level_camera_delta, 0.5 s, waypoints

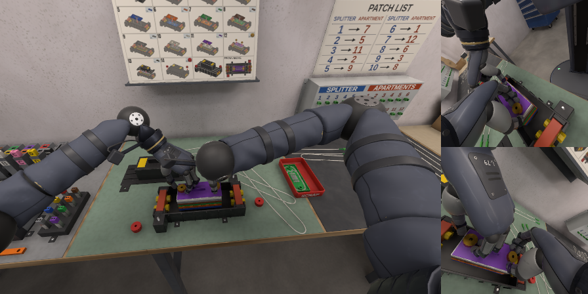R -14 420 346, 0 100 0, 9 0 100, 26, tips 14 27 124, 24 69 125, 6 68 125, -10 40 58, -22 41 52. L -115 420 338, 0 100 0, -97 0 26, 27, tips 16 -26 124, 24 -68 125, 6 -67 125, -10 -41 60, -22 -40 53. Base. Head -20 39. Camera 519, 0 63 78, 100 0 0

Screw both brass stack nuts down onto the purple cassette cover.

R503500499500389500502t500498500i500500500m500499500r500500507l500499504 L501501497500390500501t500500500i500500500m500499500r500500503l501502503 B500500500
